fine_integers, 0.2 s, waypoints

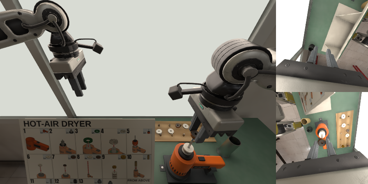R 327 -119 1078, 0 0 -100, 98 21 0, 25. L 400 260 1131, 0 0 -100, -97 -24 0, 28. Base. Head 9 37. Camera 126 14 1358, 79 13 -61, 16 -99 0
32732,-11893,107800,-19711,-24441,18,2516,40038,25963,113129,-24775,19300,18,2839,0,0,0,1629,6507

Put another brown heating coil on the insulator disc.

32779,-11885,107023,-19709,-24438,19,1516,40039,25965,113120,-24780,19314,-11,2839,-9,2,-1,1630,6501
